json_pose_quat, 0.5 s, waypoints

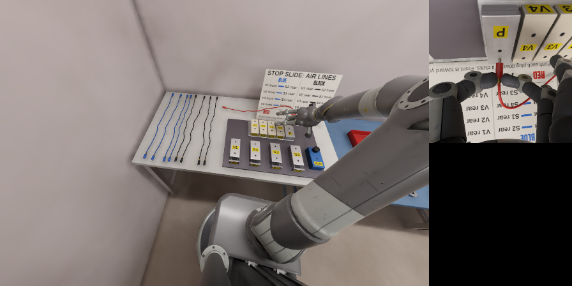R 645 -153 924, 52 15 -84, -8 99 12, 5, tips 0 -17 159, 30 91 178, 0 11 161, -30 91 178. Base. Head 13 57. Camera 8 172 1547, 53 12 -84, 22 -98 0
{"arm": {"position": [0.645, -0.153, 0.924], "rotation": [0.270, -0.021, 0.960, 0.070], "gripper": 0.005, "thumb": [0.000, -0.017, 0.159], "index": [0.030, 0.091, 0.178], "middle": [0.000, 0.011, 0.161], "ring": [-0.030, 0.091, 0.178]}, "base": [0.000, 0.000, 0.000], "head": [0.220, 0.997]}

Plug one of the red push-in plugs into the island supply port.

{"arm": {"position": [0.647, -0.149, 0.904], "rotation": [0.280, -0.025, 0.958, 0.062], "gripper": 0.000, "thumb": [0.000, -0.008, 0.153], "index": [0.030, 0.094, 0.176], "middle": [0.000, -0.004, 0.151], "ring": [-0.030, 0.094, 0.176]}}
